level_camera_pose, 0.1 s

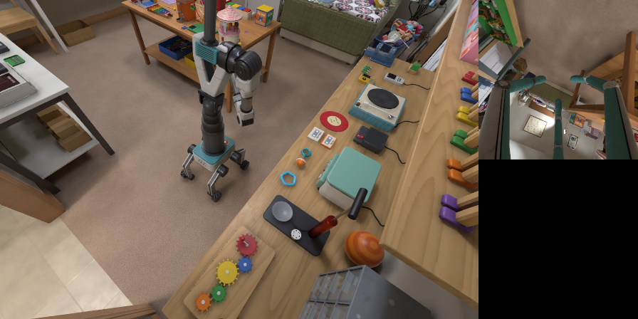R 186 878 1384, 52 63 58, -74 0 67, 60, tips 0 -36 200, 31 18 199, -31 18 200. Base. Camera 1661, 5 83 56, 100 -6 0
R546720596552563558426500567060t500500500i500500500m500500500 B500500500

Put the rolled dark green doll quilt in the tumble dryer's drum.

R547720596552563558426500567060 B557490500
